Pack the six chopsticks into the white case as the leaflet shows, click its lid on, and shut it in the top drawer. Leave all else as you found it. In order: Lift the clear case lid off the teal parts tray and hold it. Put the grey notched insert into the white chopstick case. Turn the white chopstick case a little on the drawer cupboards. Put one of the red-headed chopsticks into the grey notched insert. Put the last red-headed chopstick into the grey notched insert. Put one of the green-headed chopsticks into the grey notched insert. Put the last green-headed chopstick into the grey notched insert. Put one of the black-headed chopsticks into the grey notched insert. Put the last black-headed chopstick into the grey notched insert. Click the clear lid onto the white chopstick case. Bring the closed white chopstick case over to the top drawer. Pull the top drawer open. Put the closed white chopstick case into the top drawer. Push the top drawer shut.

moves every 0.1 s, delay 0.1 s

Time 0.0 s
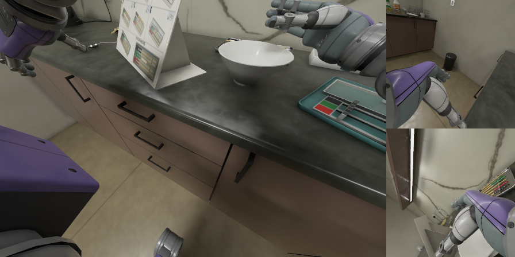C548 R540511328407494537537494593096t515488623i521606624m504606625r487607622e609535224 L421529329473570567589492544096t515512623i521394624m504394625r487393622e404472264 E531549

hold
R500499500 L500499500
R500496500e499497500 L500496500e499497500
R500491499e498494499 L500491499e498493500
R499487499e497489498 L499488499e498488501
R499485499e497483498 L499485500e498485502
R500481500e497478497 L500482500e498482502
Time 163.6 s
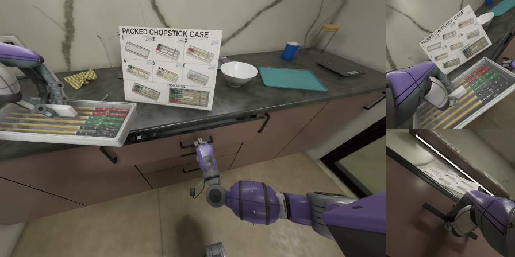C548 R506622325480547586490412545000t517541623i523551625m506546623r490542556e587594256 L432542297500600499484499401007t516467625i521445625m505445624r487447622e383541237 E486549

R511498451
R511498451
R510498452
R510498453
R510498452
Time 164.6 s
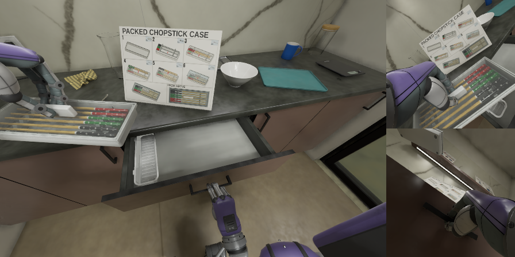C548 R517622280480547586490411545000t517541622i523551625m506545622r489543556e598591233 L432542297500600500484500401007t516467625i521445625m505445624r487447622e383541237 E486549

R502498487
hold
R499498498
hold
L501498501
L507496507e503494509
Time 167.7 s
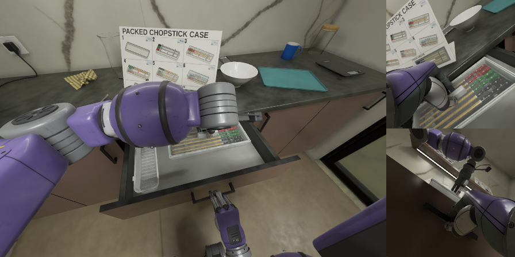C548 R518622277480546586490411545000t517541622i523551625m506545622r489543556e598591232 L513586317503600501512501401007t516467624i521444625m505445624r487447621e439547284 E486549

hold
hold
hold
L501508500500500501500
L502519499500499502500
L501528499
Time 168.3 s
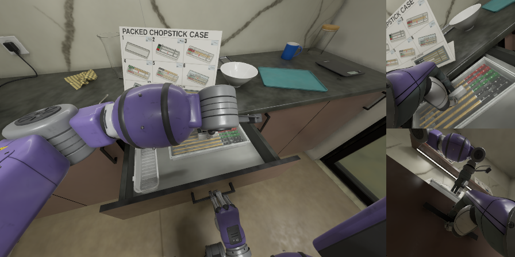C548 R518622277480546586490411545000t517541622i523551625m506545622r489543556e598591232 L513590317502600501512501401007t516467624i521444625m505445624r487447621e441549284 E486549

L500532499e501514496
L500534500500499500500e500514496
L500535500e501516495
L500536499e501518494
L499535499e501517493
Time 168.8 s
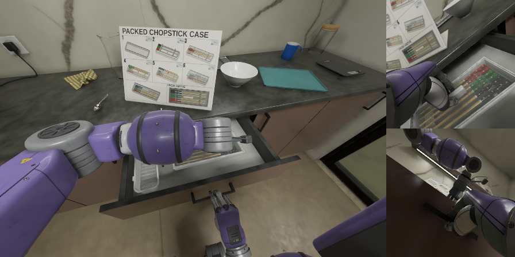C548 R518622277480546586490411545000t517541622i523551625m506545622r489543556e598591232 L513609317501600501513501401007t516467624i521444625m505445624r487447621e441558281 E486549

L500534499e502516493
L500531500e502514494
L500524500e502511495
L500517500e501507497
L500507499
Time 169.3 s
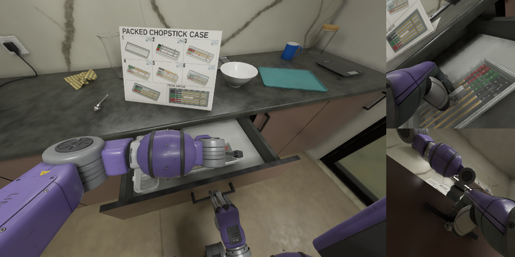C548 R518622277480546586490411545000t517541622i523551625m506545622r489543556e598591232 L513624317501600501513501401007t516467624i521444625m505445624r487447621e442565278 E486549

L500501499
hold
hold
hold
L500499500
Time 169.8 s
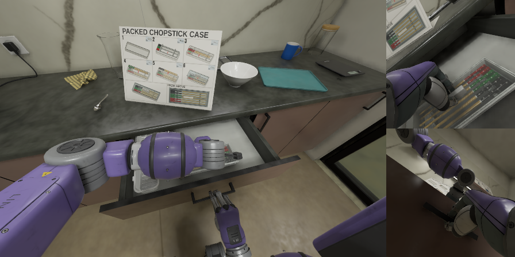C548 R518622277480546586490411545000t517541622i523551625m506545622r489543556e598591232 L513625317501600501513501401007t516467624i521444625m505445624r487447621e442565278 E486549

L500501500
L500503499
L500504499
L500504500
L500504500
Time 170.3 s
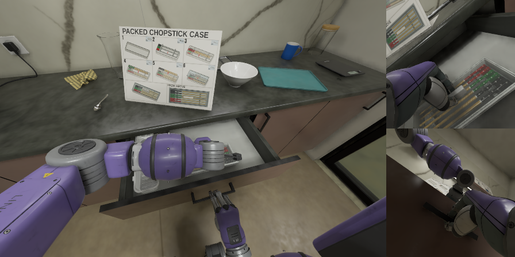C548 R518622277480546586490411545000t517541622i523551625m506545622r489543556e598591232 L513627317501600501513501401007t516467624i521444625m505445624r487447621e443566277 E486549

L500504499
R500500500 L500499500
hold
Rt504535479i495478489m499488492
L500499499
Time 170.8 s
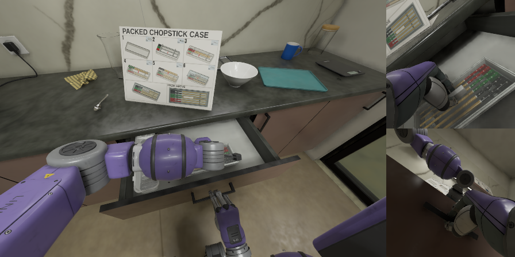C548 R518622277480546586490411545000t517542622i523551625m505544621r489543556e598591232 L514627317501600501513501401007t516467624i521444625m505445624r487447622e443566277 E486549

Lt499483494r501503499
hold
L499500500t499490497i499506498m500503499r500502499
Lt500498500i500501500m500501500r499500500
Rt504534480i494477488m499491494 Lt500501500i500499500m500499500r500499500
Lt500501500i500498500m500498500r500498500
Lt500501499i500497500m500497500r500497500
Lt500501499i500497500m500496500r500496500
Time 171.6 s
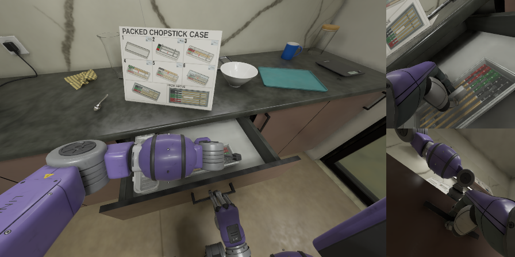C548 R518623277480547586490412545000t517543622i523551625m505542620r489543556e598591232 L513627317501600501513501401012t517470624i521442625m505444624r487446621e442566277 E486549

Lt499506499i500491500m500490500r500491500
Ri493476488m499493496 Lt498506500m500491501r500488500
Lt498506500i500493500
Lt499500500
Rt504534480i492475486 Lt500498500m500499500
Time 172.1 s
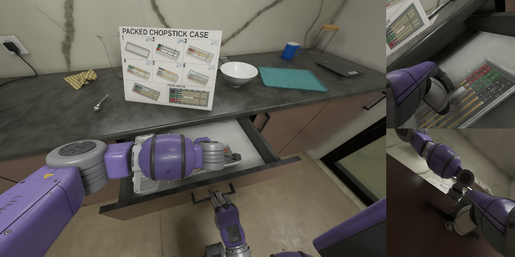C548 R518623277480547586490412546000t517543622i524551626m505540620r489543556e598591232 L513627317501600501513501401027t515475624i521433625m505434625r487433621e442566277 E486549

hold
Rm499495497 L501499499
hold
L500497499t500502500i500498500m499497500r500498500
L500491500
L500484500
Rm499496498 L500478499
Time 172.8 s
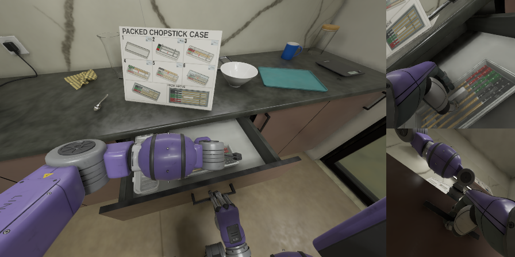C548 R518623277480547586490412546000t517543622i524550625m505540620r489543556e598591232 L513624317501600501514501401030t515475624i521431625m504431625r487431621e442565278 E486549

L499471499e497485506
L500461500e497481508
L500453500e498477509
Ri491475486 L500447499e499474510
L500446499e500474509
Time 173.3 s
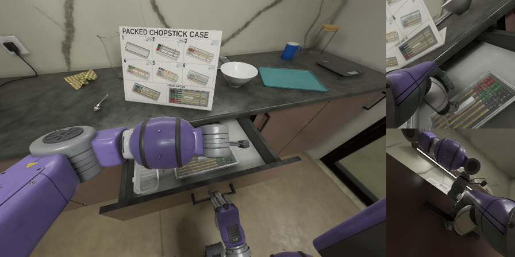C548 R518623277480547586490412546000t517543622i524550625m506540621r489543556e598591232 L513604317502600501513501401031t515476624i521431625m504430625r487431621e441554282 E486549

L499445499e500472508
L494447500501500501500e496460508
L486450500503500501500e486449505
Ri491474485 L476454501505500501500e477454499
L464464501507500501500e465472491
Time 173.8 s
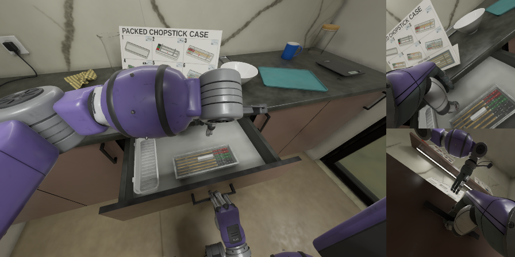C548 R518622277480547586490412546000t517543622i525550625m506540621r489543556e598591232 L509575317501600505513504401031t515476624i521431625m504430625r487431621e435533285 E486549

L454473501509500501500e458486485
Ri491473485m499497498 L449484502510500501500e452494479
L447492502510500502500e450498474
L446495502510500502500e451501469
L446497502510500502500e452504464
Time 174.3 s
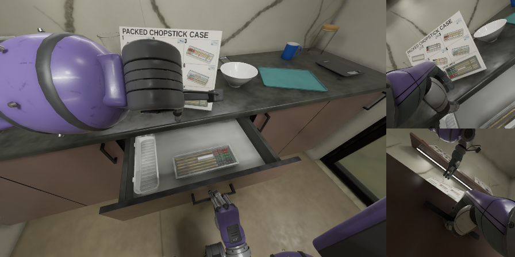C548 R518623277480547586490412546000t517543622i524550626m506541621r489543556e598591232 L483564319499597522513522403031t515476624i521431625m504430625r487431621e409529272 E486549

L446497502510500502500e455510459
L447496502510500501500e459511455
Ri491472484m499498499 L451497502510500501500e464507454
L458497502509500502500
L469498501506500501500
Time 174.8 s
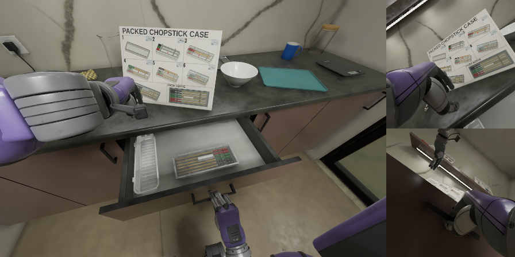C548 R518622277480547586490412546000t517543622i524550626m505540621r489543556e599591232 L455562321496592540512540409031t515476624i521431625m504430625r487431621e388533249 E486549

L481499501504500500500
Rm500497498
hold
Ri491471483 L500500499
hold
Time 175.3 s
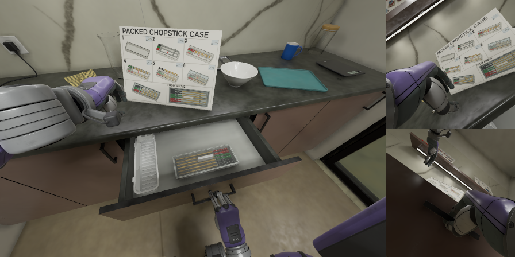C548 R518622277480547586490412546000t517544622i524550626m505540620r489543556e598591232 L448562322496589545511545411031t515476624i521431625m504430625r487431621e385534244 E486549

R499498502t503522490i494482491m500498499
R496498512t500504499i499497499m500499500
R493498525t500499500i500501500m500501500
R490498539t500499499i500503500m500502500
R489499545t500499499i500504500m500504500
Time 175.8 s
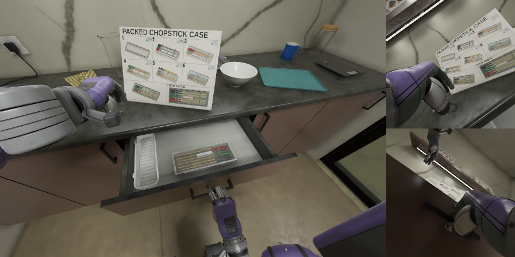C548 R516622286480547586490412545000t516541622i524549625m505539620r489543556e597592236 L448561322496589545512545411031t515476624i521431625m504430625r487431621e385534244 E486549

R489499547t500499500i501505501m499505501
R489499547t499491501i500513501m499515503r500499503
R489499547t499485502i501517501m499519505r501498506
R489499548t499485503i501520501m501517505r501497507
R490499548t499494501i500521502m501512503r501499506
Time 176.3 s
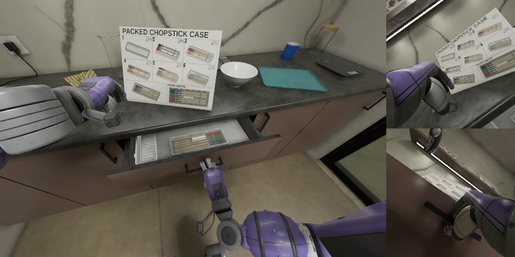C548 R510622309480546586490411545012t516528624i523556623m504554622r490540561e592594246 L448561322496589545512545411031t515476624i521431625m504430625r487431621e385534244 E486549

R490498548t499501501i500519503m502511504r500500505
R489499548i500515502m502509502
R490498545t500503500i501513503m502507502
R491498541
R493499534i501508503m501503501
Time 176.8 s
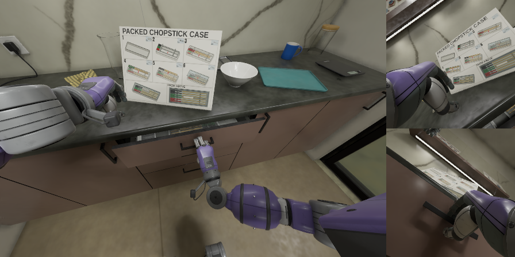C548 R505622332480546586489411545023t515530624i522569624m507567626r490540566e584596256 L448562322496589545512545411031t515476624i521431625m504430625r487431621e385534244 E486549

R495499524i501506502m500498499
R497499515i501504502m499496499
R497499510i501500501
R498500508i501494500
R498500507i500491499
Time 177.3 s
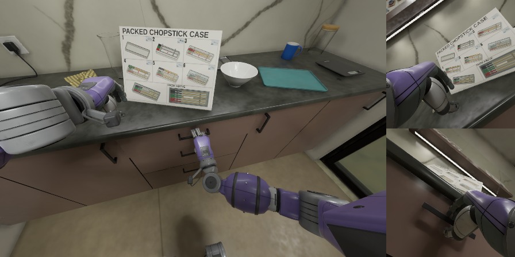C548 R503622341480546586490411545023t515530624i524572627m506564625r490540566e581596260 L448562322496589545512545411031t515476624i521431625m504430625r487431621e385534244 E486549

R498500507i500492498
R499500507
R499500505
R499500502i500499500
hold
